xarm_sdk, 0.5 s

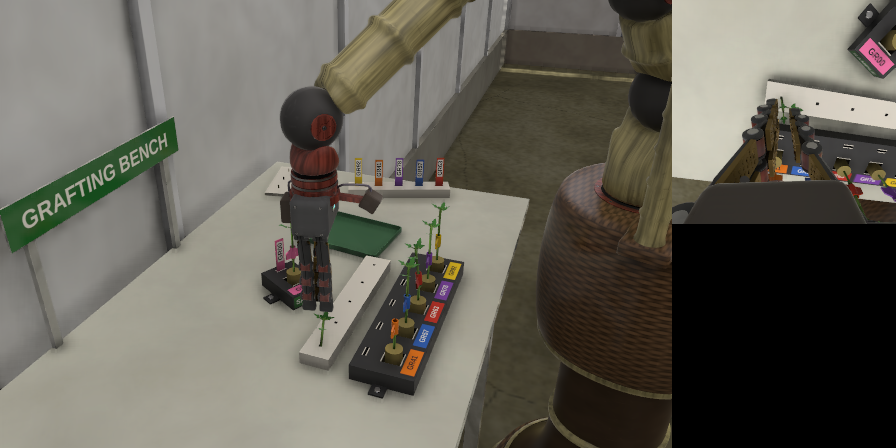R 321 616 116, -1 -1 -100, 49 -87 0, 13. Base. Camera -208 1210 669, 56 -68 -48, -77 -63 -1
arm.set_servo_cartesian([321.2, 615.5, 115.9, 180.0, 0.6, 29.2])
arm.set_gripper_position(84)
base.move(0.0, 0.0, 0.0)

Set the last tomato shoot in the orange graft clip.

arm.set_servo_cartesian([320.6, 616.2, 102.0, 180.2, 0.2, 29.2])
base.move(0.0, 0.1, 0.0)
